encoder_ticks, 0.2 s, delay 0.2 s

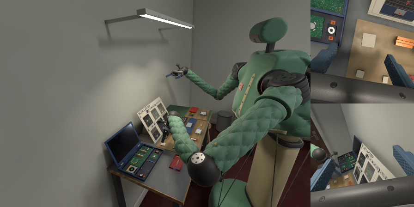R joints 0 49 26 124 -74 59 -34, 635 -442 474, 62 77 -14, 78 -63 2, 110. L joints 64 37 -88 116 -132 76 63, 672 25 100, 31 -13 -94, -33 -94 2, 90. Torso joints 798. Base. Camera 584 939 771, 15 -91 -38, -99 -14 -6
2049,2608,2340,3456,1210,2715,1656,110,2773,2468,1043,3369,545,2914,2767,90,798,0,0,2048

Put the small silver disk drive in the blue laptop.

2049,2608,2339,3457,1209,2714,1657,110,2744,2406,1026,3434,489,2987,2859,90,798,0,0,2048
